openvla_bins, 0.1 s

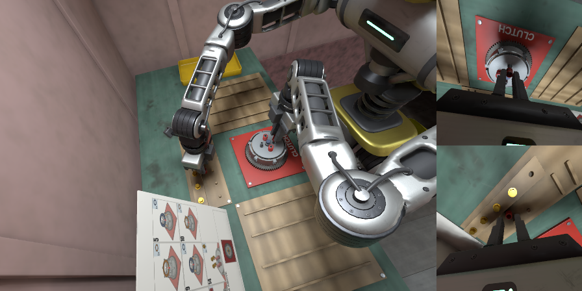R -47 64 628, 10 54 83, 26 -82 51, 24. L 175 -32 603, -5 57 82, 27 80 -54, 14. Base. Camera 599, -9 -54 -84

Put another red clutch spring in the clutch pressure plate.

128 128 128 128 128 128 55 128 129 129 130 133 125 18 128 128 128
